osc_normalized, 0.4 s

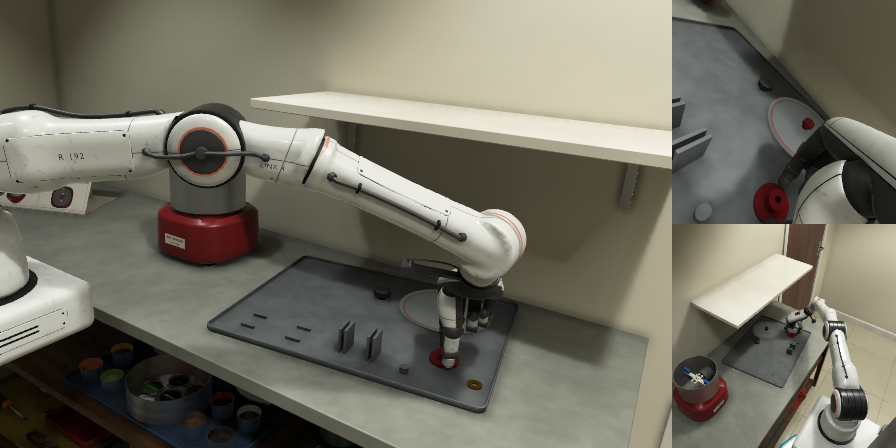R 579 -551 831, 0 0 -100, 91 42 0, 25, tips 21 34 177, 22 99 178, 8 62 105, -14 57 93, -31 55 85. Base. Camera -279 -826 1355, 81 49 -32, 54 -84 5

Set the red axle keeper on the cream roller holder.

[0.002, 0.004, 0.000, 0.000, 0.000, 0.000, 0.67, -0.001, 0.023, 0.000, -0.008, -0.020, 0.000, 0.000, 0.000, 0.000, 0.000, 0.000, 0.000, 0.000, 0.000, 0.000, 0.000, 0.000, 0.000]
